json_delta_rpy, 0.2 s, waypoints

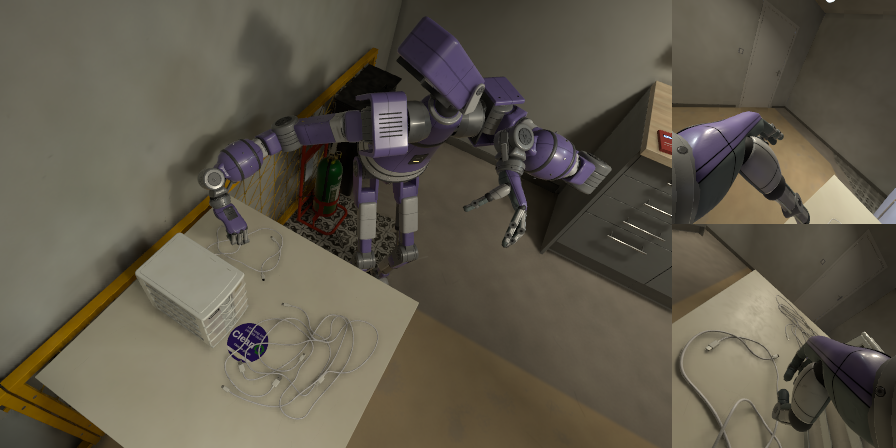R 131 -626 80, 15 -10 -98, 85 53 7, 6, tips 17 32 106, 18 62 108, 7 44 74, -10 40 66. L 467 -56 499, 34 -75 -57, -92 -40 -1, 96, tips 15 12 123, 21 -106 124, 4 -106 125, -13 -107 122. Camera 902 -626 1231, -54 24 -80, 25 96 12

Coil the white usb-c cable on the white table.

{"right": {"position": {"x": -5.3, "y": -0.4, "z": -26.3}, "rotation": {"roll": -0.4, "pitch": 0.3, "yaw": 10.3}, "thumb": {"thumb_x": -0.4, "thumb_y": -0.3, "thumb_z": -0.2}, "index": {"index_x": -0.5, "index_y": 0.1, "index_z": 0.0}, "middle": {"middle_x": -0.1, "middle_y": 0.1, "middle_z": -0.6}, "ring": {"ring_x": 0.0, "ring_y": 0.0, "ring_z": 0.1}}, "left": {"position": {"x": 0.1, "y": 0.0, "z": -0.1}}}
